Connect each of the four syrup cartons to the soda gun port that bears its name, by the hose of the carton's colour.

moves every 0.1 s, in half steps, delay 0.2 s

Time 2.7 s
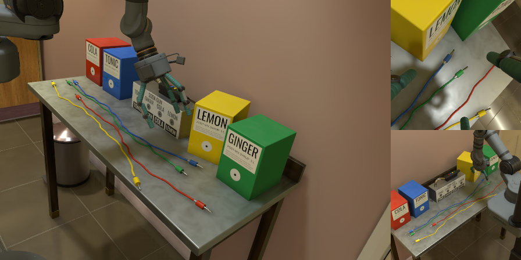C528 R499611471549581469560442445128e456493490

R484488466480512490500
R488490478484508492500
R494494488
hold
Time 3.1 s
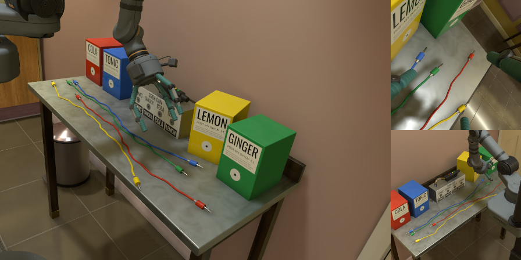C528 R495608463552570451550429451128e455498497

hold
hold
R500500500
R500502502500500500460
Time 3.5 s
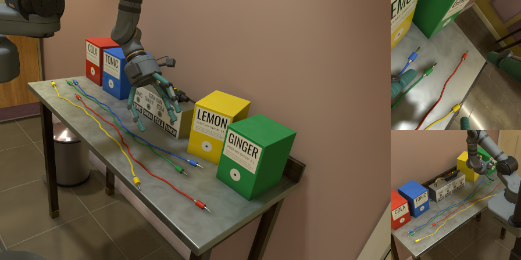C528 R495608462552568449549427452128e455498498

R508512508498500500460
R514524516498500498460
R514534520496500496460
R508536522494502494460
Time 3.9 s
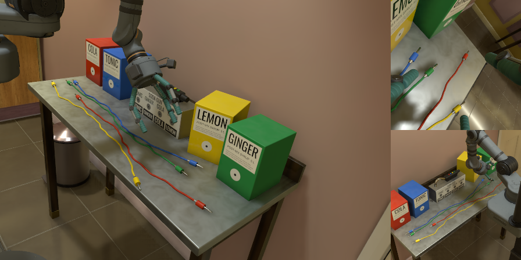C528 R496610463552568448548426453116e456502499

R504538520492502492460
R500540516492502490460
R500542514492500490460
R500542514492500492460
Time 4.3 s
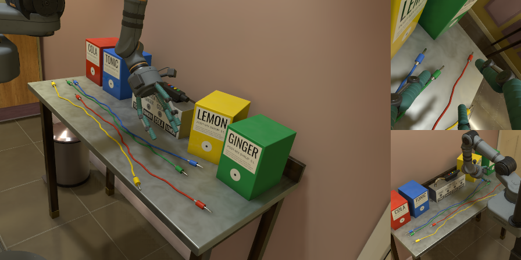C528 R497618467555562444544422456084e456511505

R502540516492502492463
R504538516492502492500
R512536514492500492500
R518534508492500492500
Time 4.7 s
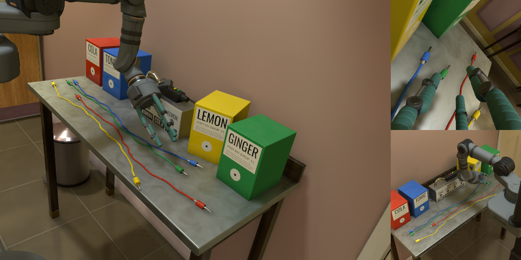C528 R498627470558555439538416461048e454526513

R520530494494500494500
R518524486496500496500
R510514488
hold
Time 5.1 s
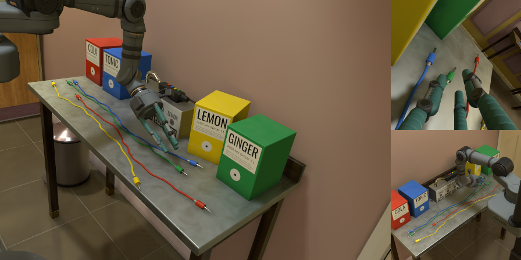C528 R502634470560547436533412466034e454541513

hold
hold
R508512492
R516524482502500500500
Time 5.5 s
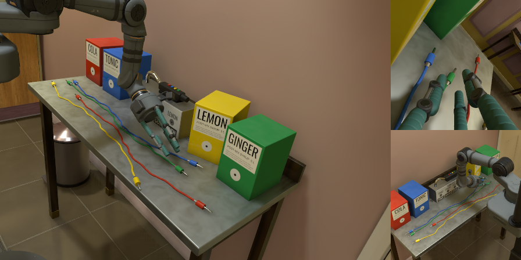C528 R502635470560547436533412466034e455541513

R522532472
R520534472
R518528476
R512520482502498500500
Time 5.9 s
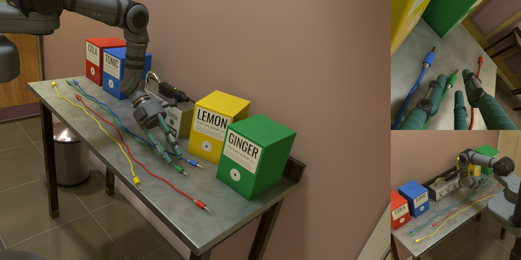C528 R506641465560548436533412465034e458547508

R506512492
R502508498500500500476
R502508500500500500500
R502510502
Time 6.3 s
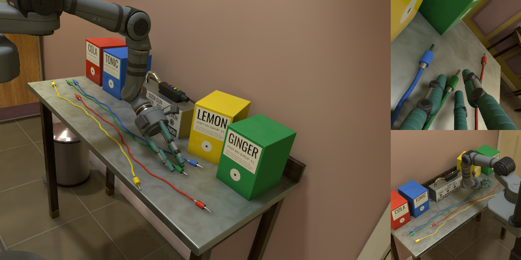C528 R508644462560548436533412465033e460550505

R504510502
hold
hold
hold
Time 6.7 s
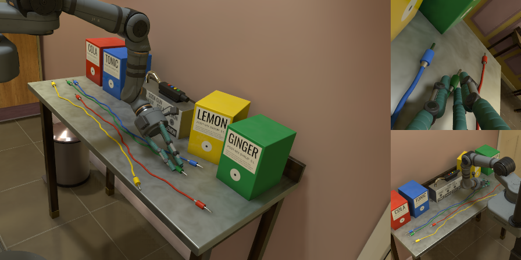C528 R508645462561547436533412465020e459551505

hold
hold
hold
hold
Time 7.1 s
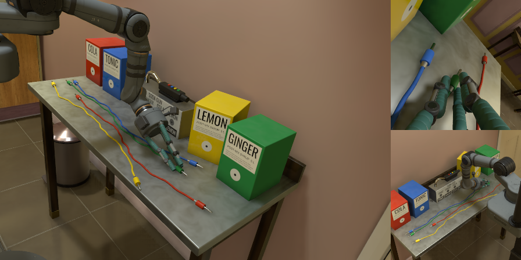C528 R508645462561547436533412466019e459551505

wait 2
R502502500502500502500
R502488502504498504500
R502470502508496508500
R502452498508486510500
R506444494508476510500
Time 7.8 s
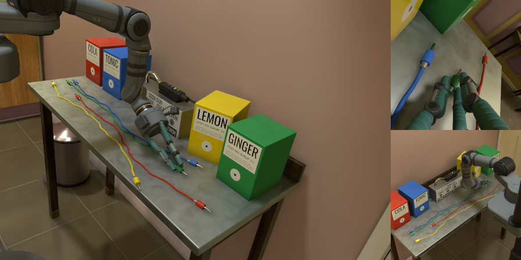C528 R508644462561549437534413465019e460549505

R510448490508468508500
R514456488506466506500
R516460484502464506500
R518462482502464506500
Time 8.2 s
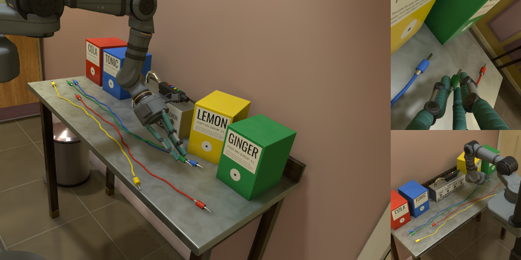C528 R509633461566557452546418466019e464532500

R522466478502464504500
R524470474502464504500
R526476472500462502500
R528480470500462502500
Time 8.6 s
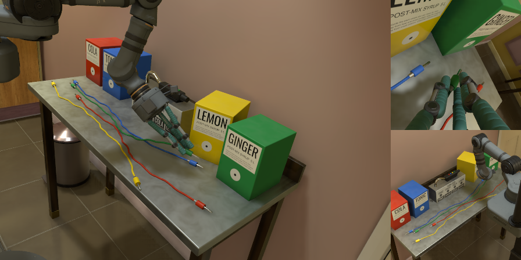C528 R513624458574561472557421478019e469522487

R528486466500462500500
R528490462500462500500
R528496460502462500500
R530500458502462498500
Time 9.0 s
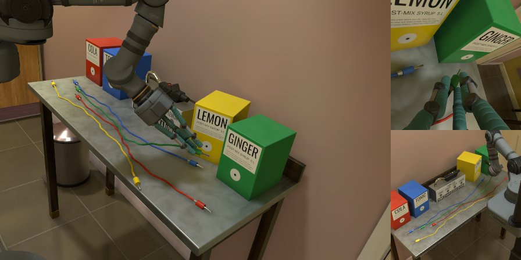C528 R518620451578563493563422495019e477517463

R530502458500462496500
R530506460500462496500
R528512462502462496500
R528516464502460496500
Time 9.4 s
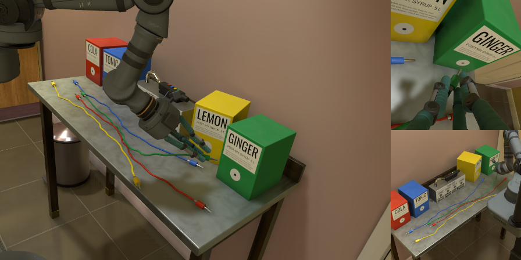C528 R525620442577561518560421514019e480517426

R526522468502462494500
R526528470502464494500
R524530476502466494500
R524530482502470494500
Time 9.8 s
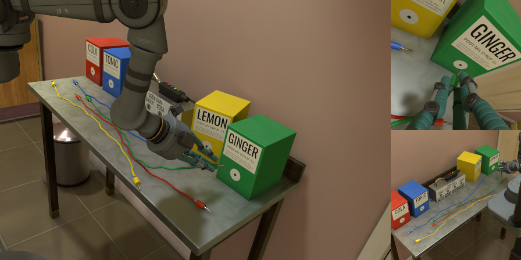C528 R530623436572559538552419526019e477521408

R524530488504476492500
R524530494506482492500
R522526504506488492500
R520520510504496494500
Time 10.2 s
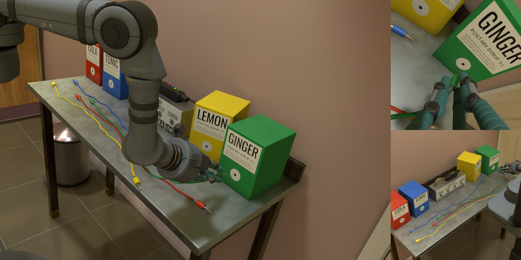C528 R535629432564554555541416534019e475532395

R512510508
hold
hold
hold
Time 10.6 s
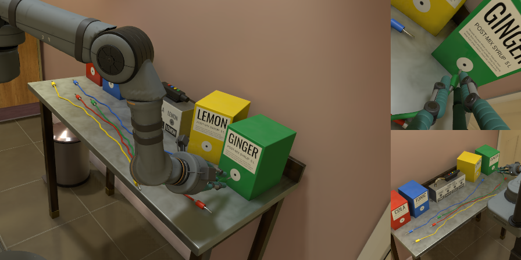C528 R538634434563549560536413533019e474541394

hold
hold
hold
R500500500
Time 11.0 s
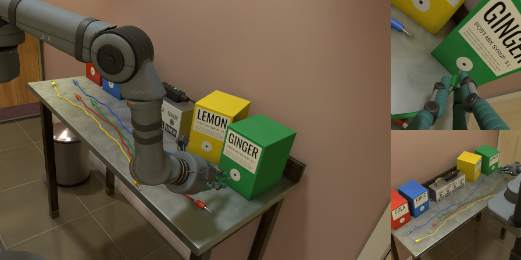C528 R538634434563549560536413533019e474541394

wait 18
R502500502
R504500504500498500500
R506500506
R508498504500498498500
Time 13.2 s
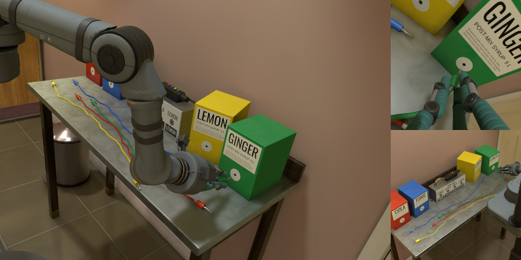C528 R539634434563549560536413533019e474541395

R506498506
R506498506
R506498506
R506500506
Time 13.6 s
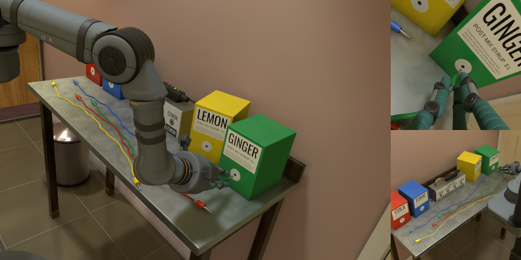C528 R540633435563549561535413534019e474542395

R508500506500498498500
R508500506
R508500506500500500500
R508500508
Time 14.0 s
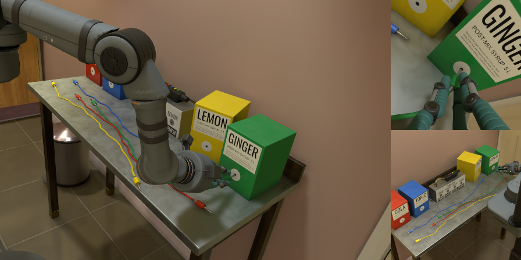C528 R542633437563548561534412534019e475543397

R508500508
R508500508
R508500506
R510500510
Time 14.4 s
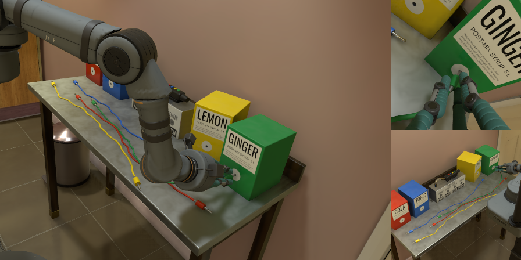C528 R543633438563548561534412534019e475543398

R512500512
R514500516
R518500518
R520500520502498496500
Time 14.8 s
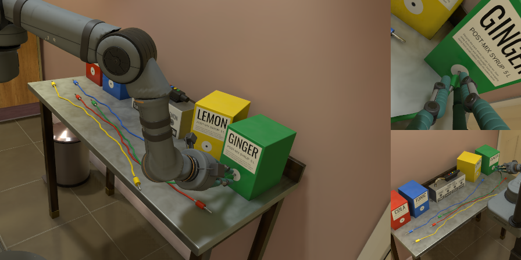C528 R544633438562549561535413534019e476543399

R518500520
R518500520
R520500524
R522500526
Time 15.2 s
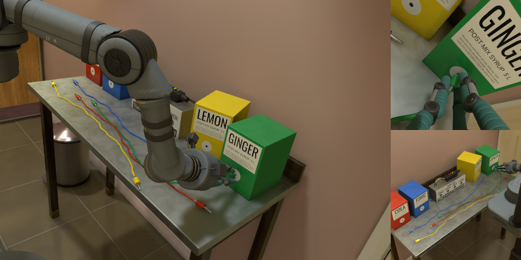C528 R545633439562548562534412534019e476544400

R522500526
R522498528
R526498530
R528498534
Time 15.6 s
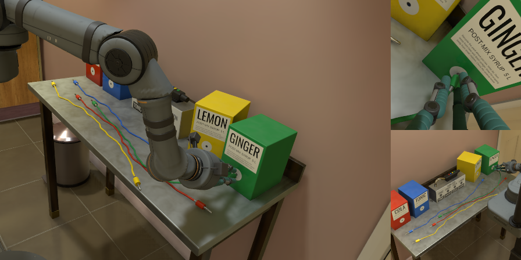C528 R546633440562549561535413534019e476544401

R530500536
R534500538
R536500542
R504506504500500500500
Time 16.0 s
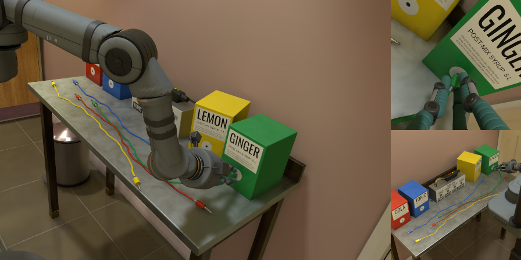C528 R546633440562549561535413534019e477544401

hold
hold
hold
hold
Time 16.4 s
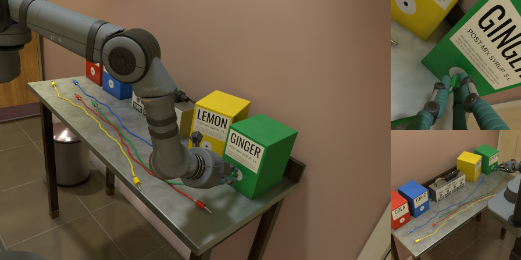C528 R547633441562549561535413534019e477543401

hold
R496506500
R494504498
R492504496
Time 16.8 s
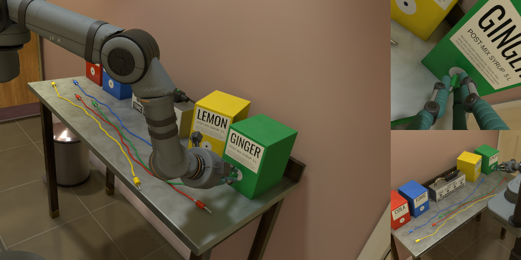C528 R547633441562549561535413534019e477544401

R490504494
hold
hold
R498498500500500500500
hold
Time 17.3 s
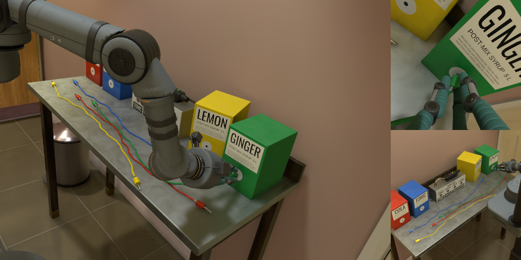C528 R547633441563549561535413534019e477544401

hold
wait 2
R500500500
hold
hold
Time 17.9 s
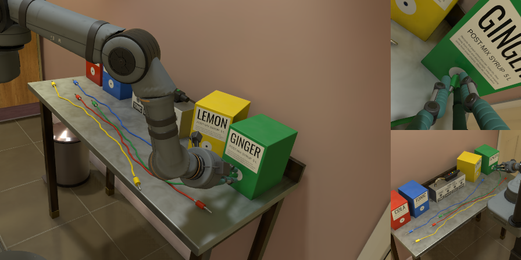C528 R547633441563549561535413534019e477544401

hold
R500500500500500500510
R500500500500500500509
hold
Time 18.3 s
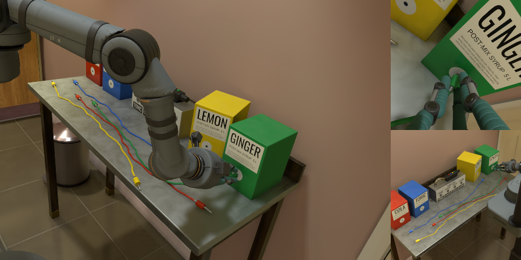C528 R547633441563549561535413534021e477544401

hold
R496500498
R488502490498500500500
R486504486
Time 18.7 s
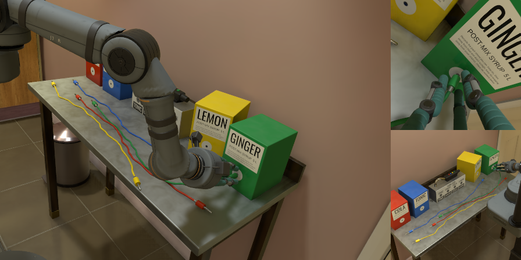C528 R547633441563549561535413534028e477544401

hold
R498502498500500502500
R500500500500500502481
hold
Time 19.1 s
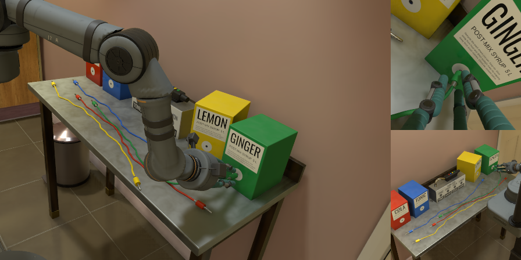C528 R545634439563549560535413535028e476543400

hold
hold
hold
hold
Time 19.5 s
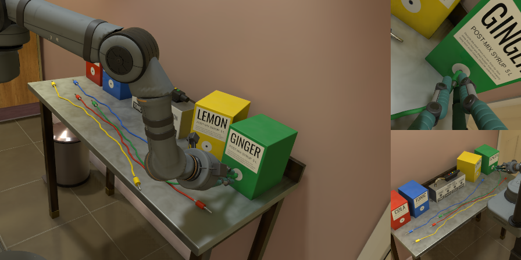C528 R545634439562550560536413535013e476543400

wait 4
R502500502
R504500506500500498500
R506500510
R510500514
R512500516
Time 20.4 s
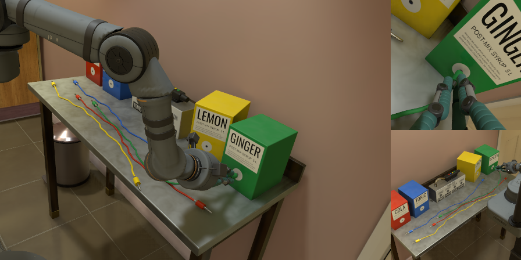C528 R545634439563550560536413535012e476543400

R516500520
R520500522
R522500526
R526500530
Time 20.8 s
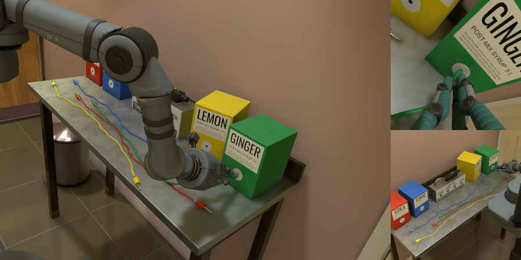C528 R545634439563550560536414535012e476543400

R528500534
R532500536
R534498538502498496507
R536498540
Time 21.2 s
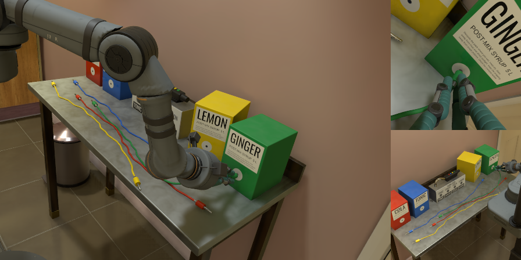C528 R545634439562551559537414535012e477543401

R534500542
R535500544
R535500544
R533500544502496494500
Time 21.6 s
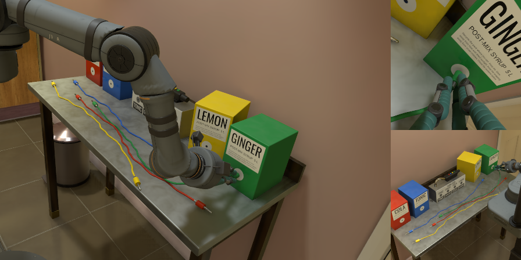C528 R547634440562552559538414535012e477543402

R533498544
R533498544
R533500546
R504506504500500500500
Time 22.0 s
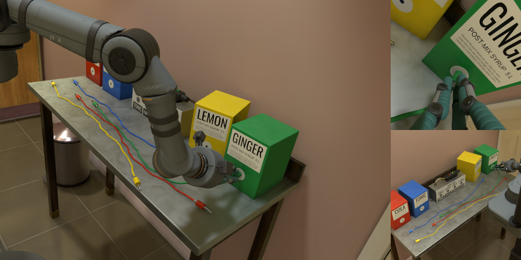C528 R549634441562551560537414535012e478544404

hold
hold
hold
hold
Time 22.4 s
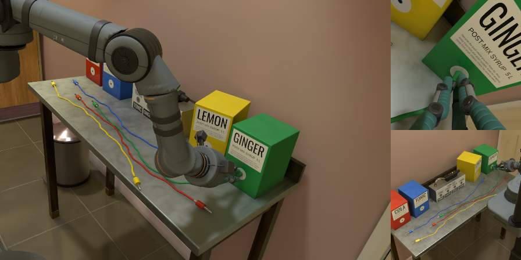C528 R550634442562551560537414535012e478544403

hold
R500504500
R496504498
R494504496
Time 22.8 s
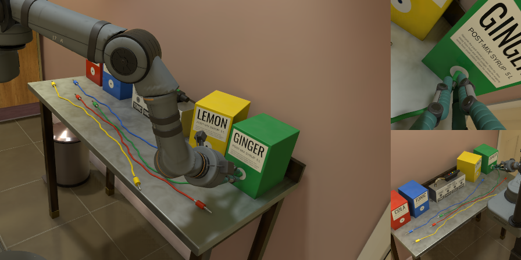C528 R550634442562551560537414535012e477544403

R492502494
hold
hold
R498498500500500500500
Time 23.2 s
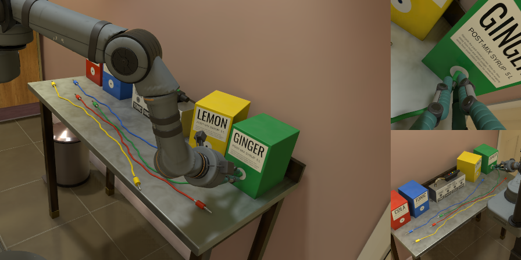C528 R550634442562550560537414535012e477544403

hold
hold
hold
R500500500
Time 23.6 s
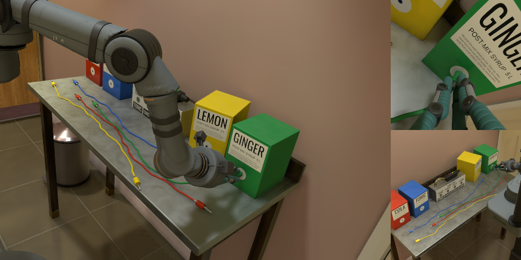C528 R550634442562551560537414535012e477544403

hold
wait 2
R500500500500500500516
hold
hold
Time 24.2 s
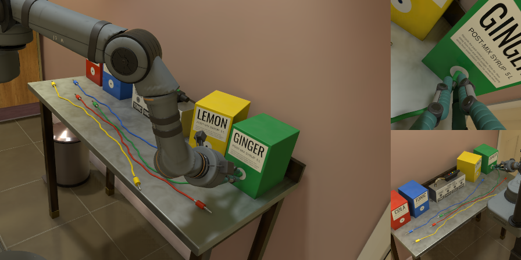C528 R550634442562550560537414535012e477544403

hold
R500500500500500500509
R492492492498502504500
R478480480494502506500
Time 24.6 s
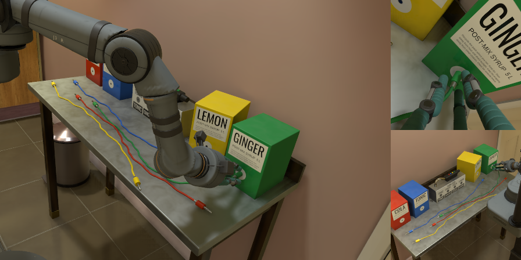C528 R550634442562550560536414535029e477544403

R468464476492508508500
R460450480492520512500
R458446490492528514500
R460454496492534512500
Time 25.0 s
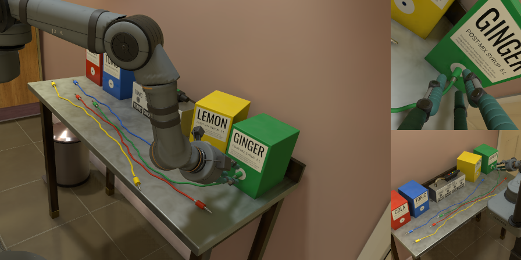C528 R546629438562555556541416537034e478534402

R462460504494536508500
R460464506496536508500
R458468510498536508500
R454472513498538506500
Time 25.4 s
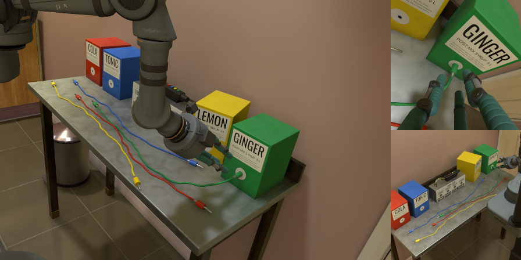C528 R537619437569563537556422529034e477514410

R452480515498538506500
R450486517498538504500
R448490519498538504500
R446494521500538502500e489496614
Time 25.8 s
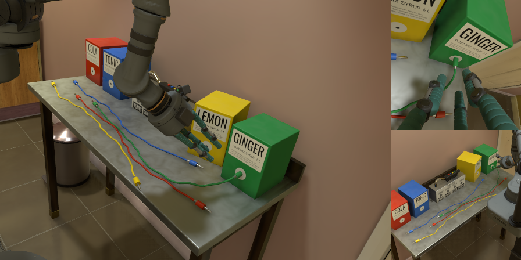C528 R526613439572567517566426514034e476504426

R444498521500540502500e479502624
R444498519498540500500e463502626
R446500519498538500500e455502621
R446500519500540498500e445502615
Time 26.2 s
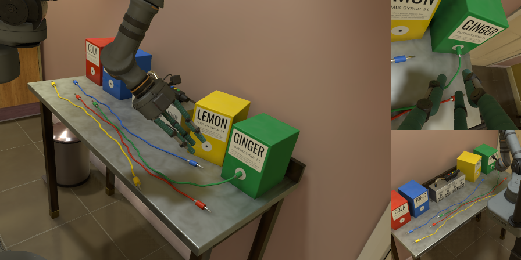C528 R513611443572569493568427492034e472503456

R444500519500540498500e443504609
R442506521498540498500e435508599
R444508521498540498500e441510587
R444512519498538496500e449516581
